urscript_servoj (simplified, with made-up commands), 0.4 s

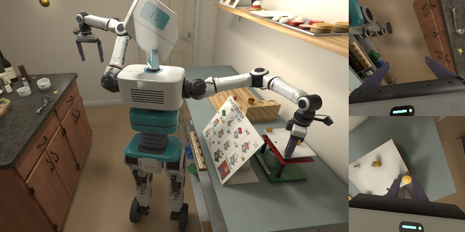R joints 133 72 47 80 79 94 -47, -167 -675 185, 0 0 -100, -94 34 0, 37. L joints 138 -9 93 85 43 98 101, 329 502 383, 0 0 -100, 0 100 0, 128. Torso joints 392. Base. Camera -906 -289 835, 81 15 -56, 18 -98 -1
right: servoj([2.3139, 1.2606, 0.8260, 1.3937, 1.3709, 1.6350, -0.8245])
right: rq_move(181)
left: servoj([2.4084, -0.1492, 1.6221, 1.4863, 0.7484, 1.7085, 1.7671])
left: rq_move(0)
set_torso([0.392])
set_base([0.000, 0.000, 0.0000])

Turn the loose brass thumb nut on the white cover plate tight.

right: servoj([2.3654, 1.2461, 0.8041, 1.3921, 1.3433, 1.6130, -1.6718])
set_base([0.000, 0.000, 0.0001])
